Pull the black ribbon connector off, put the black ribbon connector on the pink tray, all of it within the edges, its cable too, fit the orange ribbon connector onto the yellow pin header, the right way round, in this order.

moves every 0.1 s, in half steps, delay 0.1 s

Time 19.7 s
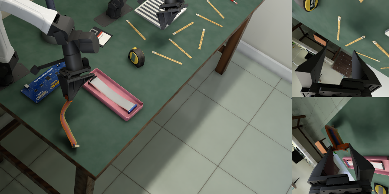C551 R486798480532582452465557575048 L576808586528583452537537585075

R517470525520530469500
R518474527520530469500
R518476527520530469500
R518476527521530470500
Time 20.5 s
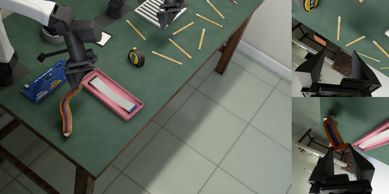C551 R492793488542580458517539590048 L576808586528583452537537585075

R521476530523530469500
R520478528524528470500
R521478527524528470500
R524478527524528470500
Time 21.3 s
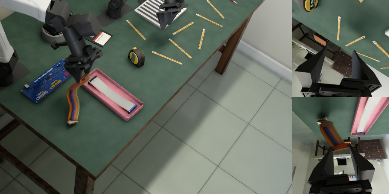C551 R497789497552577463557501582048 L576808586528583452537537585075

R510494510508508489500
hold
R501498504
hold
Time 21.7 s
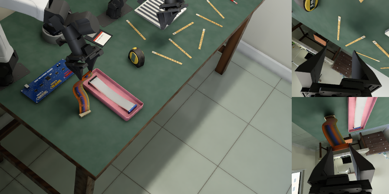C551 R499788498555576464563491577048 L576808586528583452537537585075

R497500508
R472506525503500497500
R445514544504502499500
R428526552504502501500
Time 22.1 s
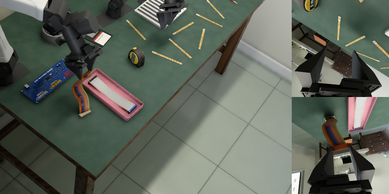C551 R498788500555576465563490577048 L576808586528583452537537585075

R428538552504502504500
R434556547504500507500
R442568541507500510500
R451582533509500511500
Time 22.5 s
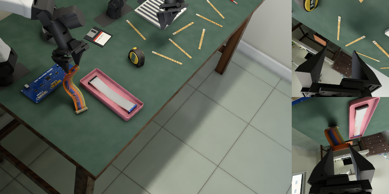C551 R486794510554578467564488576048 L576808586528583452537537585075

R462586527510500513500
R472586520511498514500
R479580516513498516500
R483576514514498517500
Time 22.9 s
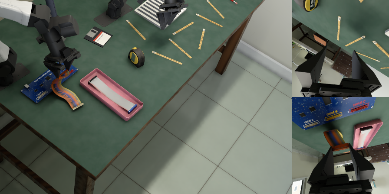C551 R478810515546584472565489576048 L576808586528583452537537585075

R486570511514500517500
R489548506510500513500
hold
hold
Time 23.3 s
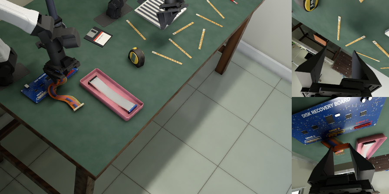C551 R476821517539590480565488575048 L576808586528583452537537585075

hold
R487514510500500503500
R480518520
R476522521499498501500
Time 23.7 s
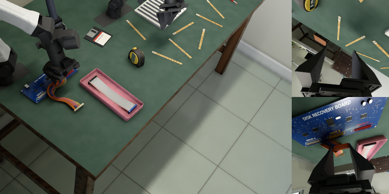C551 R475822519538590481565489575048 L576808586528583452537537585075

R477518514
R482516501
R489514492500500500500
R493510490
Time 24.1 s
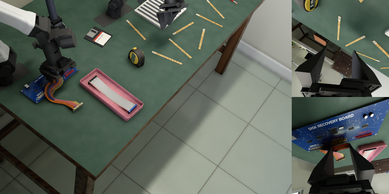C551 R471825521539590481564489576048 L576808586528583452537537585075

hold
hold
hold
R494510497
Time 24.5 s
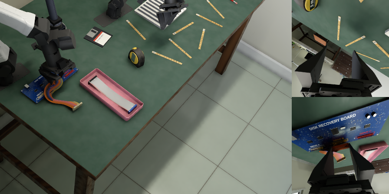C551 R471825520539590481564489576048 L576808586528583452537537585075

R496516496500502503500
R496518496
R497518497
hold
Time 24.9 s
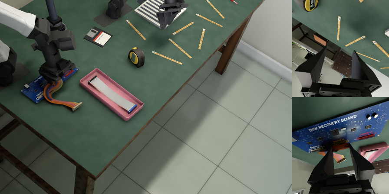C551 R471826520538590481564489576048 L576808586528583452537537585075

hold
hold
hold
hold
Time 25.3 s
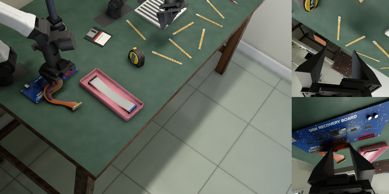C551 R471826520538590481564489576048 L576808586528583452537537585075

hold
R500502494499500501500
R501492493497500500500
R499502493
R496516493
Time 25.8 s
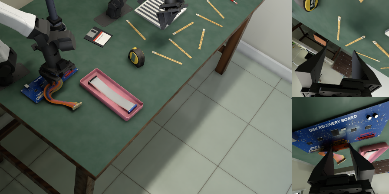C551 R471826520538590481564489576048 L576808586528583452537537585075

R497528492499502501500
R497538492
R499548493497502503500
R499556493
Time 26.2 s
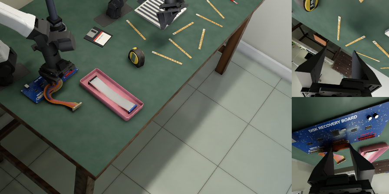C551 R471827520539590481564488576048 L576808586528583452537537585075

R500556494
R500556494
R500556492
hold
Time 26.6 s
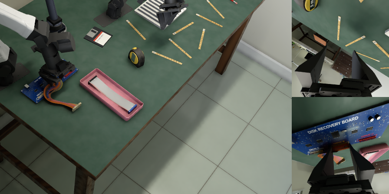C551 R471829520539590481563489577048 L576808586528583452537537585075

hold
R503512494499504501500
R506482494499504499500
R506474494
hold
